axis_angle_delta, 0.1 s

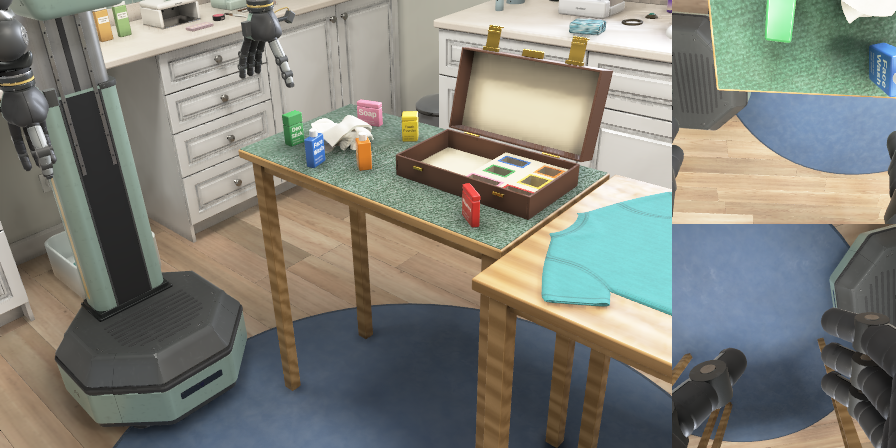R 439 -294 976, 0 0 -100, -99 16 0, 47, tips 0 -33 145, 23 31 147, 0 31 147, -23 31 147. L 416 261 995, 0 0 -100, 100 0 0, 126, tips 0 76 145, 23 -74 147, 0 -74 147, -23 -74 147. Base. Camera 1697 -663 1462, -67 57 -49, 68 73 -8

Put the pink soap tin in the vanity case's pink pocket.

right position: 0.2 0.0 -0.1; rotation: 0.57 0.80 -0.19 0.1; thumb: 0.0 0.0 0.0; index: 0.0 0.0 0.0; middle: 0.0 0.0 0.0; ring: 0.0 0.0 0.0
left position: 0.2 0.0 -0.1; rotation: 0.00 1.00 -0.02 0.1; thumb: 0.0 0.1 -0.1; index: 0.0 0.0 0.0; middle: 0.0 0.0 0.0; ring: 0.0 -0.1 0.0
base: 0.7 -0.9 1.9
